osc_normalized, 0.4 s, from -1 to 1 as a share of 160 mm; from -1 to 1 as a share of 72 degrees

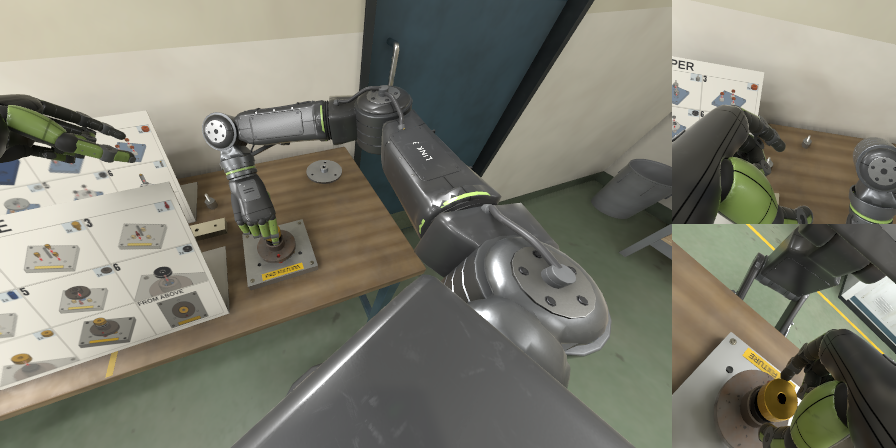R 427 -130 1001, -1 0 -100, -97 24 1, 30, tips 15 15 124, 15 78 126, 7 43 74, -10 40 66, -22 39 60. L 523 15 1236, 0 -73 -68, -100 -1 0, 40, tips 15 -9 124, 15 -85 125, 6 -43 74, -10 -40 66, -22 -39 59. Base. Head -39 51. Camera 84 -48 1421, 49 -40 -78, -63 -78 0

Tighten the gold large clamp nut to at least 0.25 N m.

[-0.005, 0.001, 0.000, -0.003, -0.002, -0.045, 0.60, -0.001, 0.046, 0.000, 0.000, -0.064, 0.000, 0.000, 0.000, 0.000, 0.000, 0.000, 0.000, 0.000, 0.000, 0.000, 0.000, 0.002, 0.000, 0.000, 0.000, 0.000, 0.17, 0.000, 0.000, 0.000, 0.000, 0.000, 0.000, 0.000, 0.000, 0.000, 0.000, 0.000, 0.000, 0.000, 0.000, 0.000, 0.000, 0.000, 0.000, 0.000, 0.000]
